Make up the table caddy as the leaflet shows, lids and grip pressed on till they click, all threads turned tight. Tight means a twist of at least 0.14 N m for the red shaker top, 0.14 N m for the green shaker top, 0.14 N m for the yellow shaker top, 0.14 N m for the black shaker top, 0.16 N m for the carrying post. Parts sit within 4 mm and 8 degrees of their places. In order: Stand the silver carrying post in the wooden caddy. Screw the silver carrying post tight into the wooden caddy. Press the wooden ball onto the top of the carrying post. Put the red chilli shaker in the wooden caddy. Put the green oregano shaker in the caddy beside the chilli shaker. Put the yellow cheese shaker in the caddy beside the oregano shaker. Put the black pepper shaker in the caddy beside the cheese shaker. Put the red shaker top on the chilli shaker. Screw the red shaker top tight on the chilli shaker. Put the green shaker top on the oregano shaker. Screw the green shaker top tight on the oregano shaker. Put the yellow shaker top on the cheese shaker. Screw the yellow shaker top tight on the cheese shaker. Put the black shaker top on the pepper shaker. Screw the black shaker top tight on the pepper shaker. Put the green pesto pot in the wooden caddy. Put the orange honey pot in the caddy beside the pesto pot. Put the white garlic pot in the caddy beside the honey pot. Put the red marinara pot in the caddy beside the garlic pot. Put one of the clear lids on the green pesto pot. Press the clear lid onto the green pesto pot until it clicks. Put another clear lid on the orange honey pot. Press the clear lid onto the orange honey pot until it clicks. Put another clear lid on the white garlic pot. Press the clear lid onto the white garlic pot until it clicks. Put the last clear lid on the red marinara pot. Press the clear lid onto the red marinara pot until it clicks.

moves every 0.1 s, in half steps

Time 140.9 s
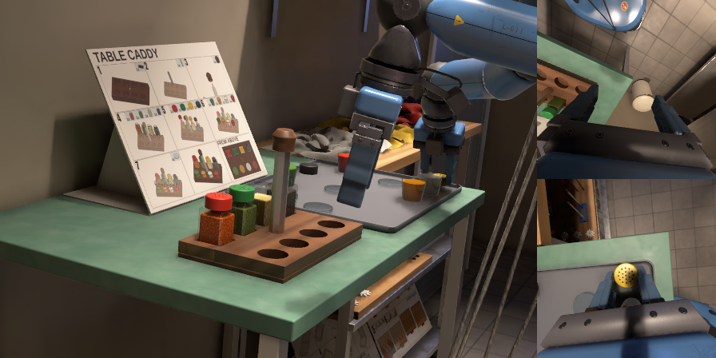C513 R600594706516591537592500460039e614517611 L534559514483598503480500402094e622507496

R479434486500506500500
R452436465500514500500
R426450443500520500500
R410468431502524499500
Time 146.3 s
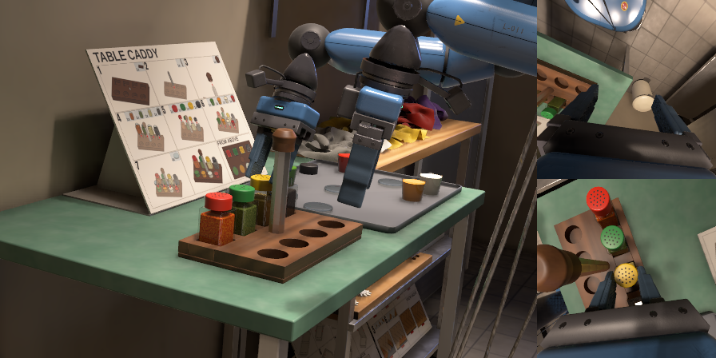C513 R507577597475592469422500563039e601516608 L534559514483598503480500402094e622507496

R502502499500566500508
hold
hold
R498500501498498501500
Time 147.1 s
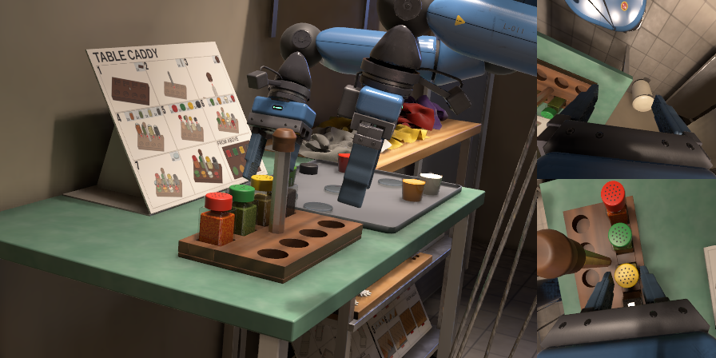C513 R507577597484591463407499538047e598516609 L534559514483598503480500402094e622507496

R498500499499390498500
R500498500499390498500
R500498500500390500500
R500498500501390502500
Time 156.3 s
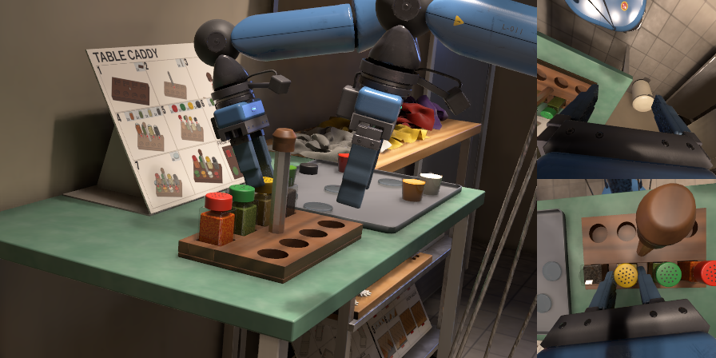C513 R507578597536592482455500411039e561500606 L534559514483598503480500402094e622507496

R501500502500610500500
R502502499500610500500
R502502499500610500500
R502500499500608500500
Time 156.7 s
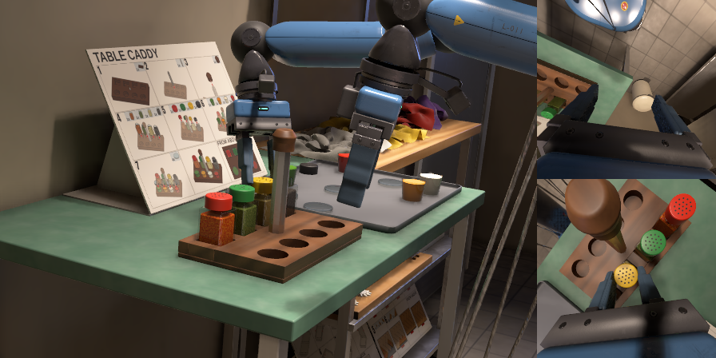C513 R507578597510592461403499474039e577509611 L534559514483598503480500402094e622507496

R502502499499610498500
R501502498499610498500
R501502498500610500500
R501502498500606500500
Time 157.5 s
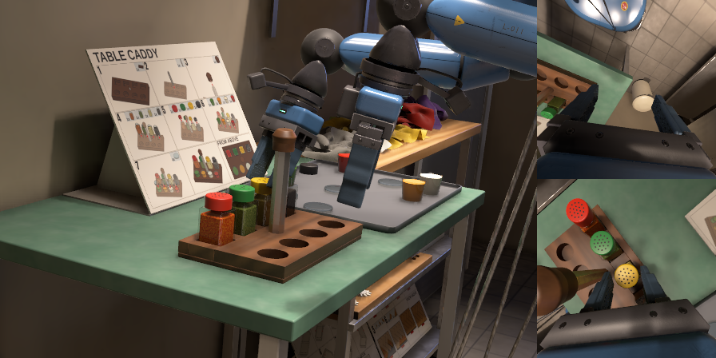C513 R507578597466591477443499582049e607517607 L534559514483598503480500402094e622507496

hold
hold
hold
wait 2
R500484500499500498500
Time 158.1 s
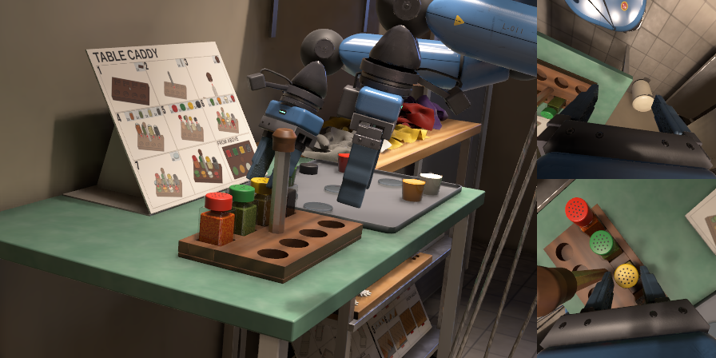C513 R507579597466591477443500582048e607517607 L534559514483598503480500402094e622507496

R502468506499504498506
R506458527500514500500
R513458557500526500500
R519474590500540500500
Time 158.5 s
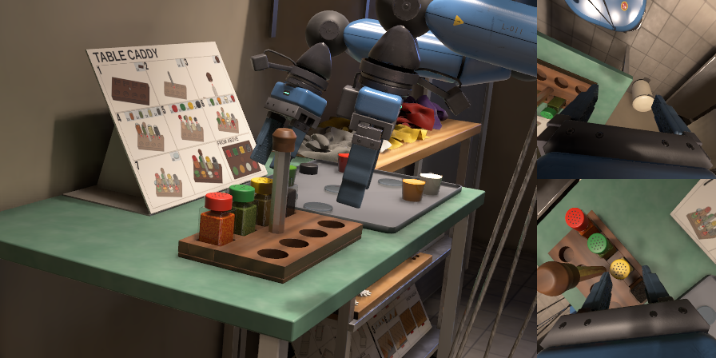C513 R509570603464591481452500588054e609517607 L534559514483598503480500402094e622507496

R527494617500550500500
R529504629502552499500
R527510632501550498500
R525512630501546498500
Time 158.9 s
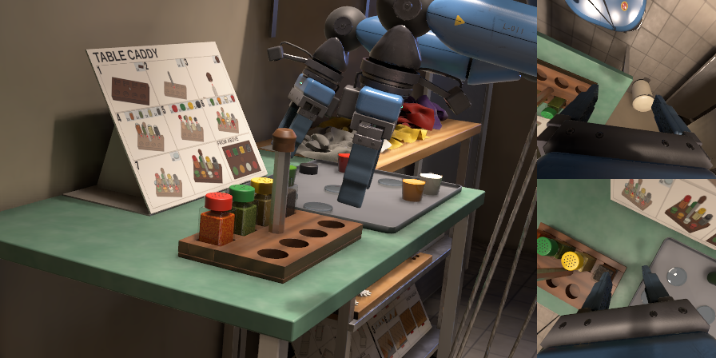C513 R515570631460592495489501599054e614517607 L534559514483598503480500402094e622507496

R525516630501542498500
R526518632501538498500
R527520632501534496500
R527522630501530496500
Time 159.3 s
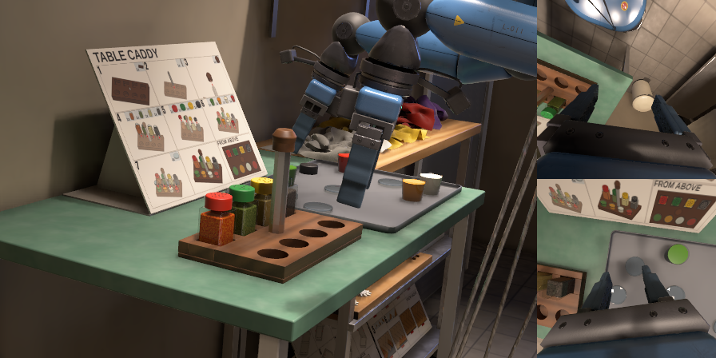C513 R521574659462592506518501598054e609517611 L534559514483598503480500402094e622507496

R525524630501526496500
R525526630500522494500
R524528628500518494500
R524530628500514494500
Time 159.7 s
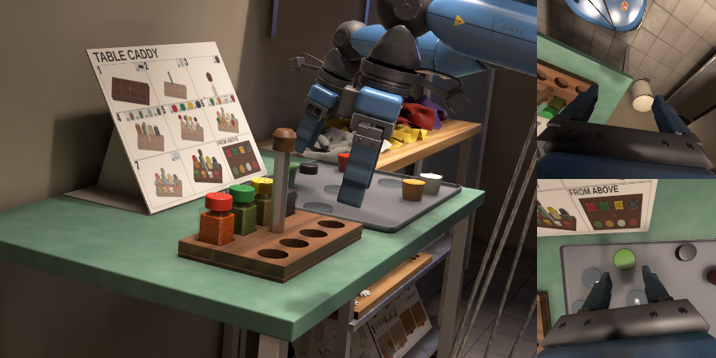C513 R526579684467594511533501594054e600515623 L534559514483598503480500402094e622507496

R524532627500510494500
R521530617500506494500
R518528601500504494500
R513524571499502496500
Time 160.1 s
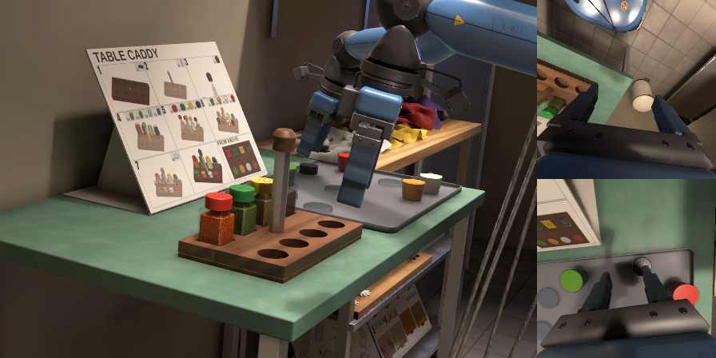C513 R531587713472595512540500592054e590506643 L534559514483598503480500402094e622507496

R508518539499500498500
R503508516
hold
hold
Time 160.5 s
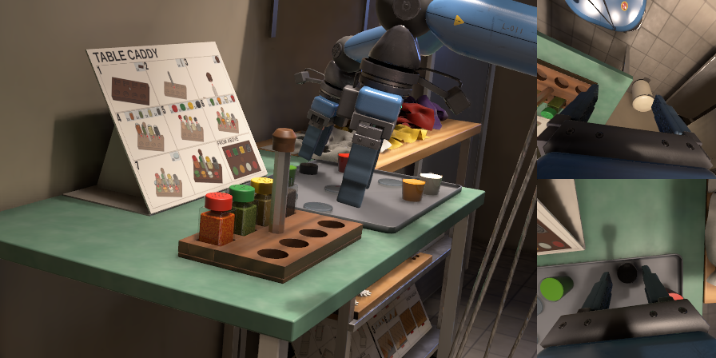C513 R532589719473596511540500592054e588502650 L534559514483598503480500402094e622507496

hold
R500500500
hold
hold
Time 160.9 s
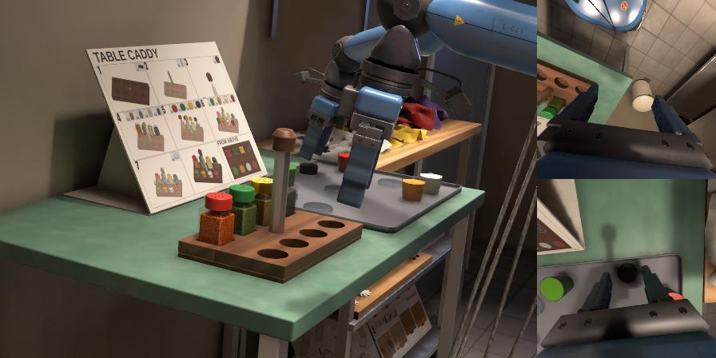C513 R532589719473596512540500592054e588502650 L534559514483598503480500402094e622507496

hold
R502514499
R502528501
R502532501
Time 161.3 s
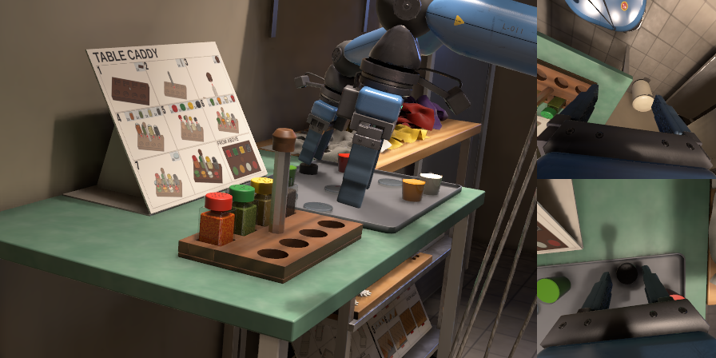C513 R532593719473596512540500592054e587500652 L534559514483598503480500402094e622507496

R501530502
R500518500
R500504500
hold
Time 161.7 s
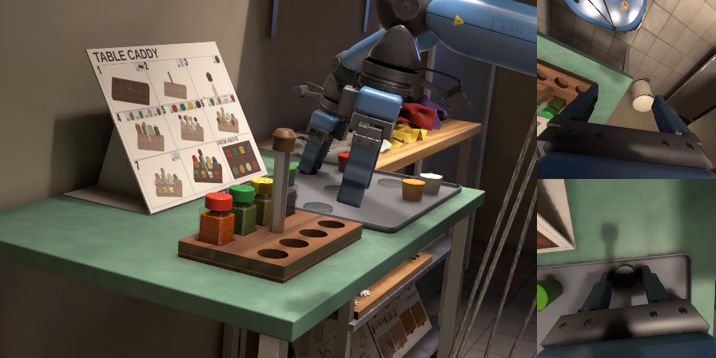C513 R532597719473596512540500592054e584497655 L534559514483598503480500402094e622507496

hold
hold
R500500500499500498481
R500500500
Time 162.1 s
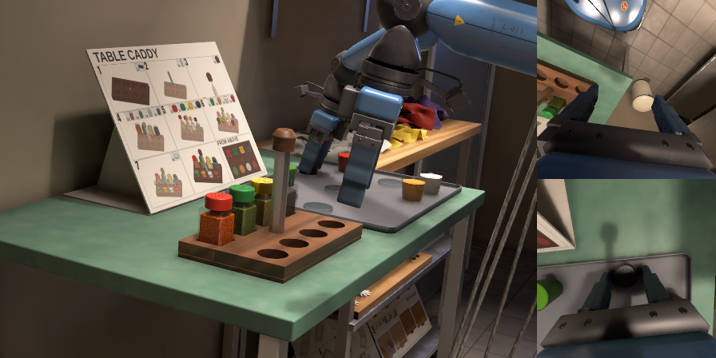C513 R533597719474596512540500592054e584497656 L534559514483598503480500402094e622507496

hold
hold
hold
hold
R500500500501500502493
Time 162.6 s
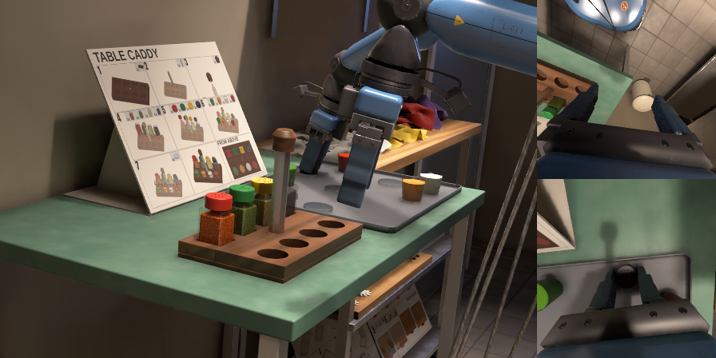C513 R532597719474596512540500592039e584497656 L534559514483598503480500402094e622507496

R500500500500500500504
hold
hold
hold
hold
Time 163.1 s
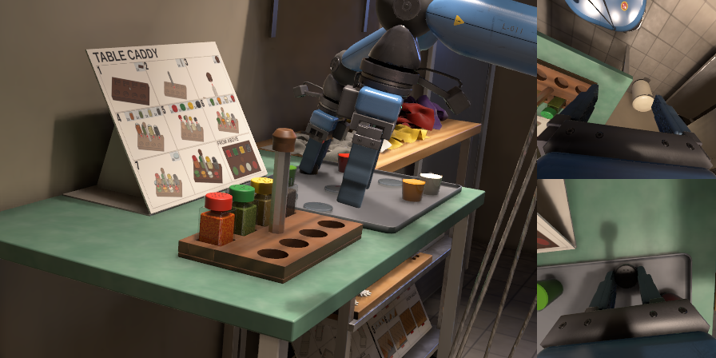C513 R532597719474596512540500592039e584497656 L534559514483598503480500402094e622507496

hold
R499486498501498502500
R501470496501494502500
R502456487501474502500
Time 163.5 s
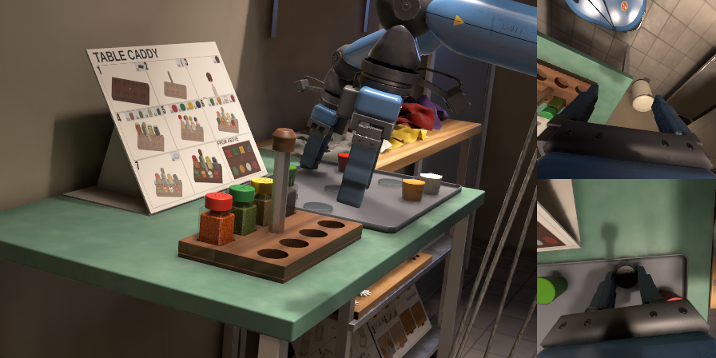C513 R532592718472596511535500594039e586500652 L534559514483598503480500402094e622507496

R503448476501452502500
R502450466501436502500
R500456460499426502500
R498462459497420503500
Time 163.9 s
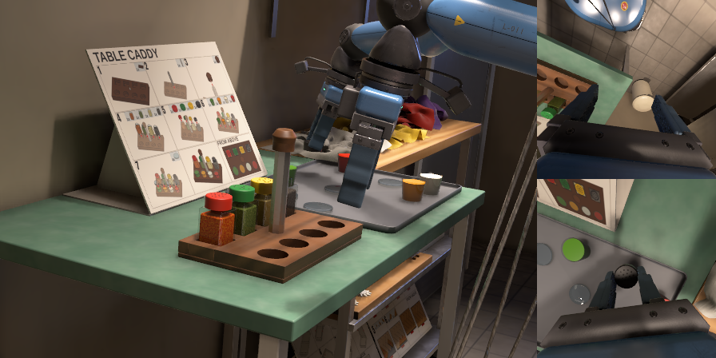C513 R533582710469595496485500599039e591504647 L534559514483598503480500402094e622507496

R497468457497420503500
R497470455499420502500
R496472453499420502500
R496474451498420501500
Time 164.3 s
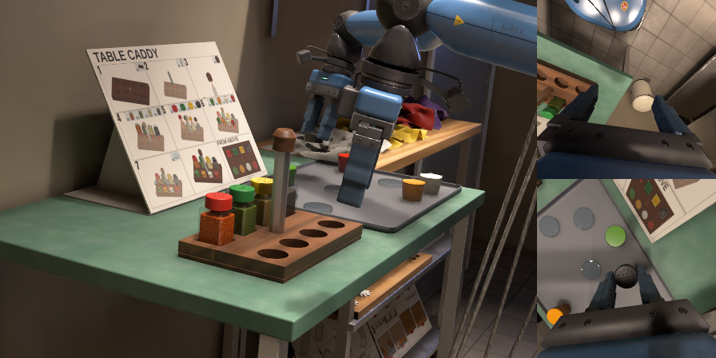C513 R532575700476594477431500572039e589504648 L534559514483598503480500402094e622507496

R496478451498420501500
R493482450498420501500
R493484450498422501500
R491486450500422500500
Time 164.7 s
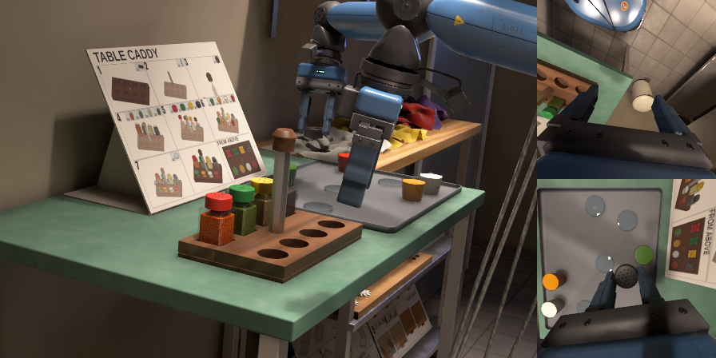C513 R531571689493594467402500519039e584502647 L534559514483598503480500402094e622507496

R491488448500420500500
R490488447499420498500
R490490447499422498500
R490492447500422500500
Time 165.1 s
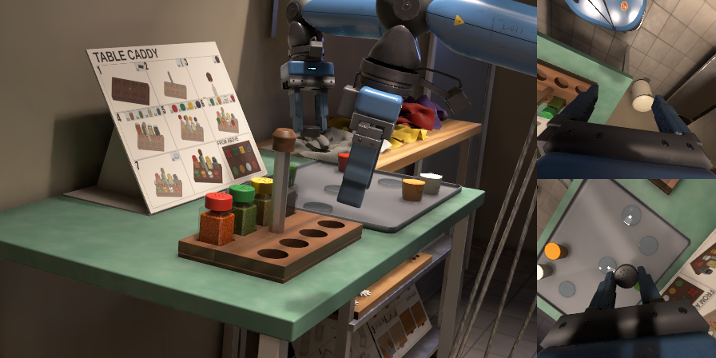C513 R529569677514594470409501459039e579502642 L534559514483598503480500402094e622507496

R492496446500422500500
R489496445500420500500
R489496445500420500500
R489496445499422502500
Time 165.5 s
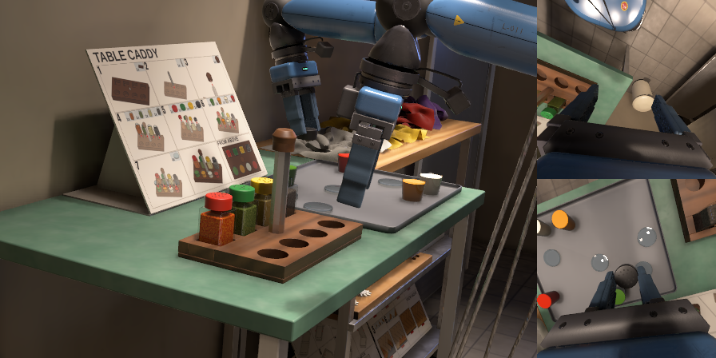C513 R527568667528594482443501418039e576504633 L534559514483598503480500402094e622507496

R489496445499422502500
R490496447500422500500
R490496447500422500500
R489496445498420501500
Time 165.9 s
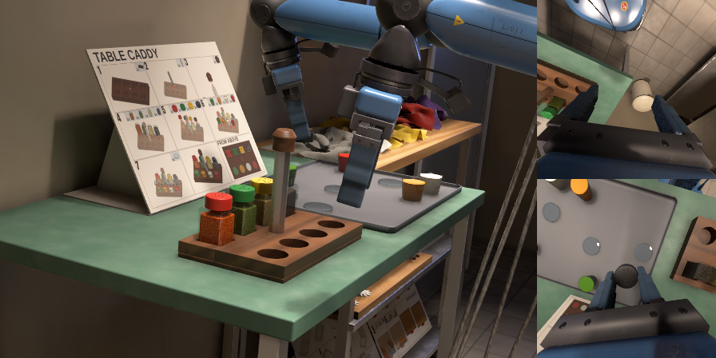C513 R524568655533595500500500400039e579508623 L534559514483598503480500402094e622507496

R489496445498420501500
R490498447499422502500
R488498447499422502500
R488496445498422501500
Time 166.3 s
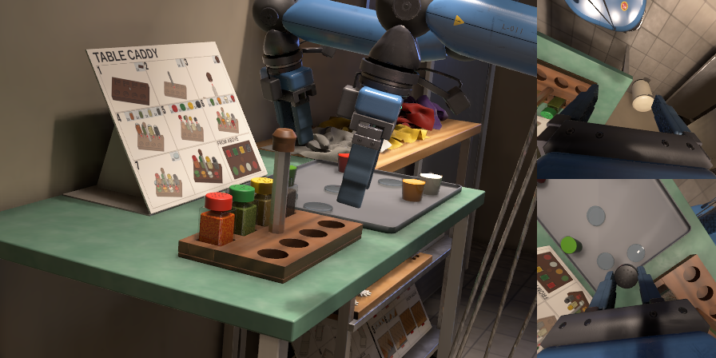C513 R521567641524595520563500423039e585512614 L534559514483598503480500402094e622507496

R489496445500422500500
R490496447498422501500
R490496447498420501500
R488496447498420501500
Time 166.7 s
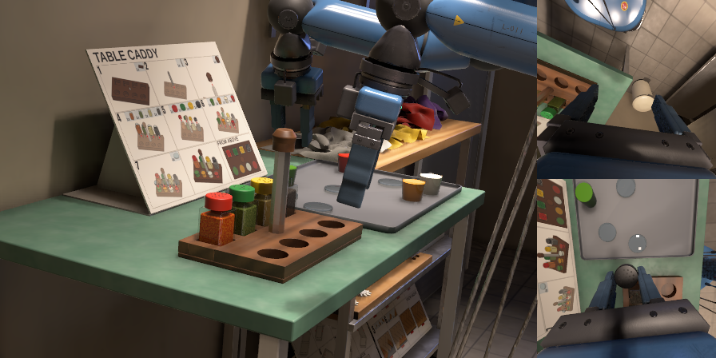C513 R519566629508595530596500473039e593515608 L534559514483598503480500402094e622507496

R489498445498422501500
R489498445498422501500
R488498447498422499500
R490504453498430499500
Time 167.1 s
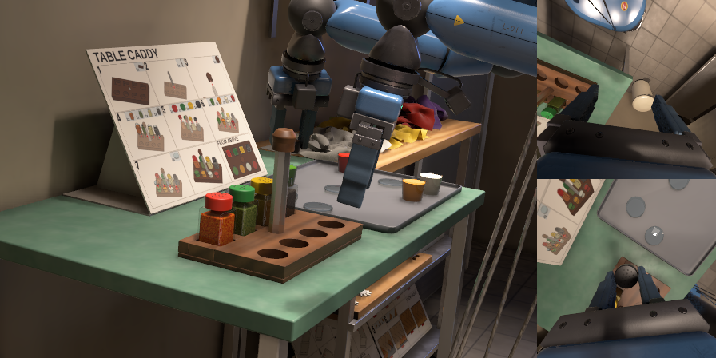C513 R517565618493595529597499526039e600516606 L534559514483598503480500402094e622507496

R492512461498442501500
R497522476500464500500
R499526490500486500500
R499518498
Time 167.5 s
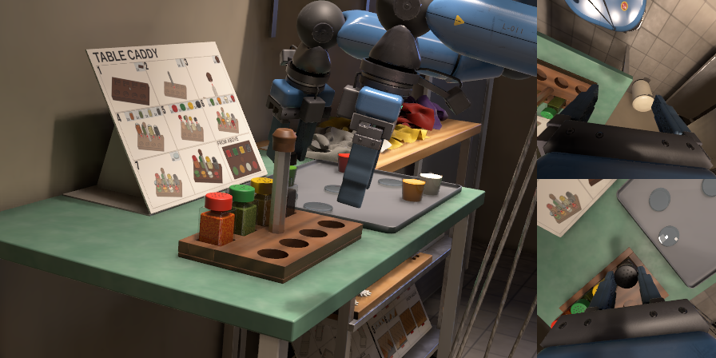C513 R516570612485596525585499553039e604517606 L534559514483598503480500402094e622507496

hold
hold
R500498500500500500500
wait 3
R500510500
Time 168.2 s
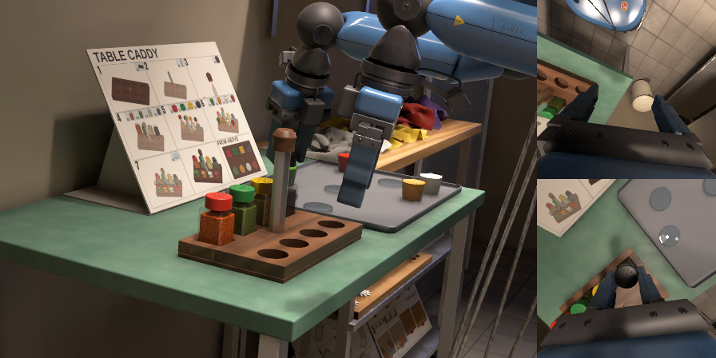C513 R516570612485596525585500553039e604517606 L534559514483598503480500402094e622507496

R498522501498500501500
R498528499
R500528500
R500522500
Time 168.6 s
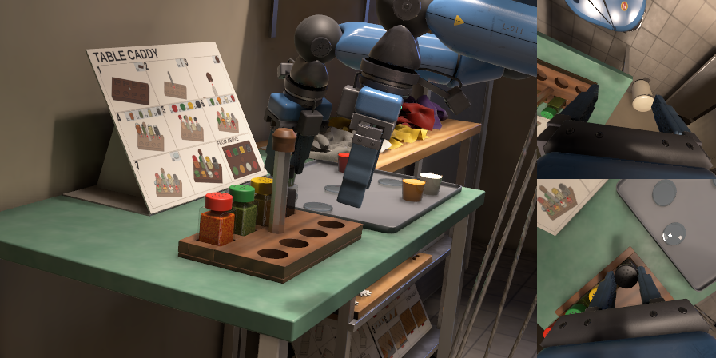C513 R515576612485596524585500553039e604517606 L534559514483598503480500402094e622507496

R502514499
R500506500
hold
hold
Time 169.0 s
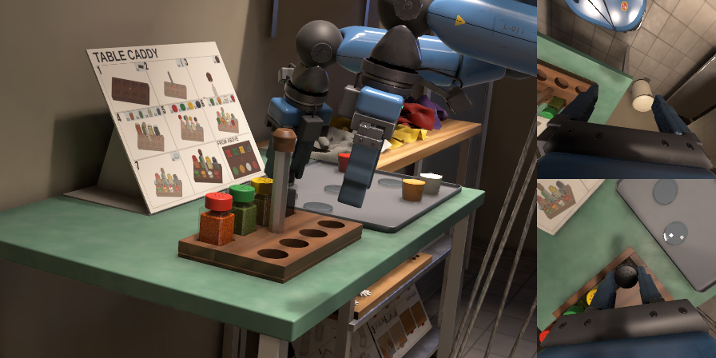C513 R515577612484596525585501553039e604517606 L534559514483598503480500402094e622507496

hold
R500506500499548498500
R500506500499594498500
R500506500499610498500
